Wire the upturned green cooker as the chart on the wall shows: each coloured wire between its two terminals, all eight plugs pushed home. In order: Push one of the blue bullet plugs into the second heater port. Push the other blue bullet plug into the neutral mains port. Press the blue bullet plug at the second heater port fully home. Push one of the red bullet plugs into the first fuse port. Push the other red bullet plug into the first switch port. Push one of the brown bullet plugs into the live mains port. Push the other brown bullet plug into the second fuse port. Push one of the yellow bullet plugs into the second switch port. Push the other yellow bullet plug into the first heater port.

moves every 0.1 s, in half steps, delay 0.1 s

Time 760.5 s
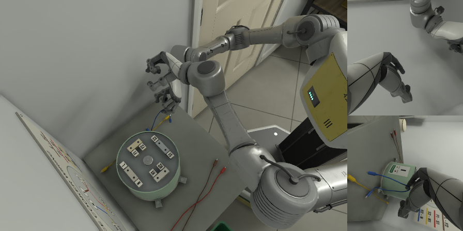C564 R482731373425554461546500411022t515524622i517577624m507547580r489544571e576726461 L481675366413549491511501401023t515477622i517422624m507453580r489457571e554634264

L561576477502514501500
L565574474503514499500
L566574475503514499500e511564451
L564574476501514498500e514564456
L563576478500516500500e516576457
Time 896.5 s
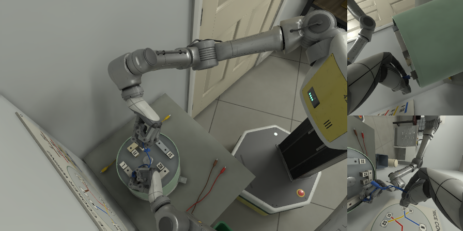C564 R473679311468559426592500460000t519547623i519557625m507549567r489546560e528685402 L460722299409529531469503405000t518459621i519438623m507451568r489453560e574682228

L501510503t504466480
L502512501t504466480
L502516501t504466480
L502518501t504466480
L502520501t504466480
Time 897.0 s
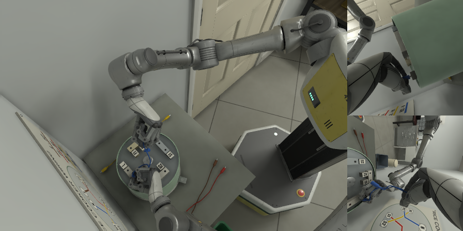C564 R474679311468559426592500460000t519547623i519557625m507549567r489546560e528684402 L460723299409529531469503405000t518459621i519439623m507451568r489453560e574683228

L501524503t504466481
L501526503t504466481
L502526501t504466481
L501524503t505466480i508533475
L501526503t505465480
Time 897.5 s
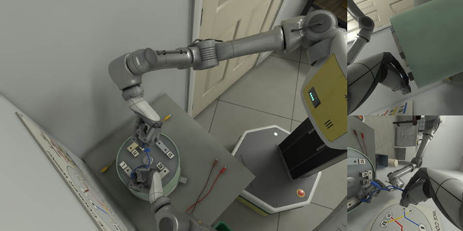C564 R474679311468559426592500460000t519546623i519557625m507549567r489546560e528684402 L460725298409529531469503405000t518459621i519439622m507451568r489453560e574684229

L501522503t505465480
L501526504t505465480
L501528504t505465479
L499500502500500500500t505465479
Lt505465479
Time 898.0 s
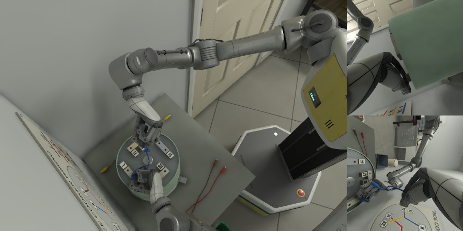C564 R474679311468559426592500460000t519546623i519557625m507549567r489546560e528684402 L460726298409529531469503405000t518459621i519439622m507451568r489453560e574684229

L499500504t505465479
Lt505466480
Lt505466479
Lt505466479
L498500506498500499500t505466479
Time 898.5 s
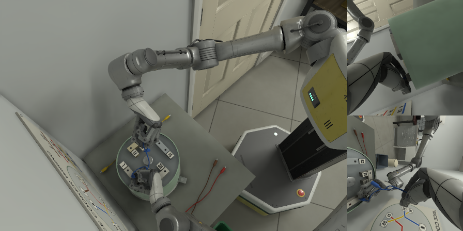C564 R473679311468559426592500460000t519546623i519557625m507549567r489546560e528684402 L460726298409529531469504405000t518459621i519439622m507451568r489453560e575685228

Lt505465479
L498498506t505466479
Lt505466479
Lt505466479
Lt505466479
Lt505466479
L501498503t505466479
Lt505466479
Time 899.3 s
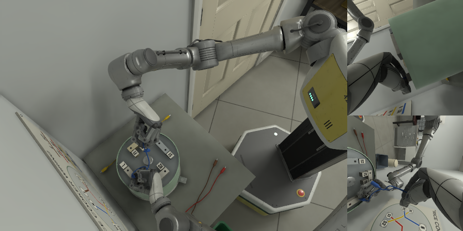C564 R473679311468559426592500460000t519546623i519557625m507549567r489546560e528684402 L460726298410529531468503405000t518459621i519439622m507451568r489453560e574684228

Lt505466479
Lt505466479
L501498503t505466479
Lt505466479
Lt505466479
Lt505466479
Lt505466479
Lt505466479
Lt505466479
Lt505466479
Lt505466479
Rt501508497i502492496 Lt504468481i507531477
Rt501507497m500499501r500500501 Lt501482490i504518488m500501504r500502504
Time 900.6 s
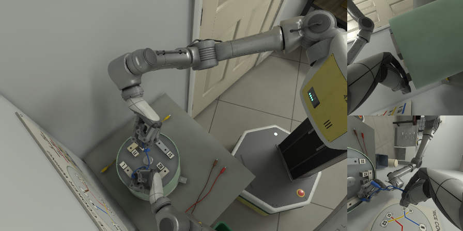C564 R473679311468559426592500460000t519546623i519557625m507549567r489546560e528685402 L460726298410529531468503405000t518459622i519439622m507451568r489453560e575684228

Ri501493496 Lt499503499i500497499m500501509r500501505
Rt501507498m500499502r500500502 L502498501t498514501i498486502m499499509r500503508
Rt501506498 Lt497515501i497484502m499500507r500502507
Rm500500502r500499502 Lt498513501i498487502m500501504
Rm500500502 Lt499505500i499497500m500501503r500500503
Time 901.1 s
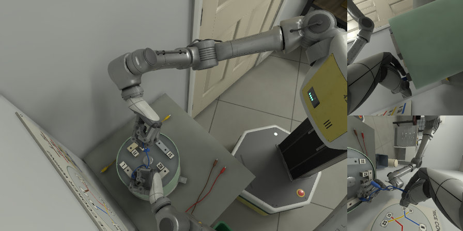C564 R473679311468559426592500460000t519546623i519558625m507548569r489546562e528685402 L460726298410529531469503405017t516472622i517425624m506452578r489457569e575684228

Ri501493497 Lt500501500i500501500
Rr500500501 Lt500499500
Rm500500501
L508494501502502501500t500499500
L520488497504508499500
